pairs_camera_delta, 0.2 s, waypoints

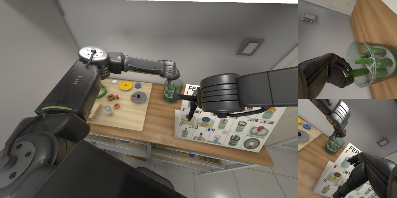R 169 35 391, 0 65 76, 41 -69 60, 81, tips 13 -10 103, 18 89 104, 3 90 105, -11 90 102, -24 88 86. L 138 -131 647, -23 10 97, -92 29 -25, 15, tips 13 -26 104, 20 -54 106, 5 -53 105, -8 -35 50, -18 -34 45. Base. Head 24 49. Camera 1425, 0 -65 -76

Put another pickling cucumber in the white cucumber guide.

R: position x=+0 y=+0 z=-1 rotation rx=+0.0 ry=+0.0 rz=+0.1 | L: position x=+0 y=+34 z=+39 rotation rx=-1.9 ry=-1.2 rz=+0.5 grip=-15 thumb thumb_x=+0 thumb_y=-4 thumb_z=-2 index index_x=-1 index_y=+3 index_z=-1 middle middle_x=+0 middle_y=+2 middle_z=-1 ring ring_x=+0 ring_y=+0 ring_z=+0 little little_x=+0 little_y=+0 little_z=+0 | base forward=+0 left=+0 turn_left=+0.0 | head pan=+0.4 tilt=-0.1
